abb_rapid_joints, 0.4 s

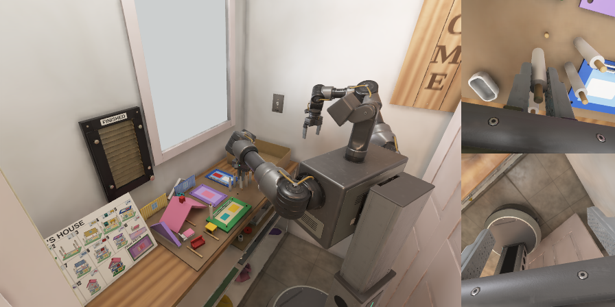R joints 132 34 -135 85 -75 35 131, 564 -387 341, 0 0 -100, 0 -100 0, 110. L joints 97 0 -120 56 -68 22 83, 638 93 128, 0 0 -100, 91 41 1, 17. Torso joints 761. Base. Camera -326 703 924, 77 -43 -48, -49 -87 -1
T_ROB_R: MoveAbsJ [131.6,34.4,-135.3,84.7,-74.8,34.8,131.4], vmax, fine, tool0;
T_ROB_R: g_MoveTo 110.0;
T_ROB_L: MoveAbsJ [96.9,-0.4,-120.1,55.9,-68.0,22.0,83.4], vmax, fine, tool0;
T_ROB_L: g_MoveTo 17.0;
Set_torso [761.4];
Set_base [0.0,0.0,0.0];

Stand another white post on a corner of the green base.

T_ROB_R: MoveAbsJ [131.7,34.5,-135.3,84.7,-74.8,34.8,131.4], vmax, fine, tool0;
T_ROB_L: MoveAbsJ [100.1,17.1,-115.9,87.2,-67.6,10.8,94.5], vmax, fine, tool0;
T_ROB_L: g_MoveTo 8.6;
